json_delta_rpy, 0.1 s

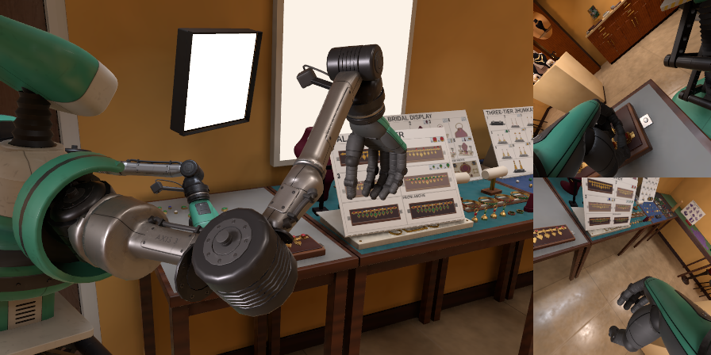R 420 -443 337, -19 0 -98, 98 0 -19, 36, tips 15 21 124, 21 72 125, 4 72 125, -12 73 122, -27 75 109. L 437 33 30, -3 -6 -100, 33 94 -6, 0, tips 18 -40 105, 20 -50 106, 7 -44 72, -10 -40 64, -21 -39 58. Base. Camera -219 -862 600, 67 68 -31, 71 -70 2

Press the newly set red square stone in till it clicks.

{"left": {"middle": {"middle_x": 0.0, "middle_y": -0.1, "middle_z": -1.8}, "ring": {"ring_x": 0.0, "ring_y": 0.0, "ring_z": -1.7}, "little": {"little_x": 0.6, "little_y": -0.9, "little_z": -1.7}}}
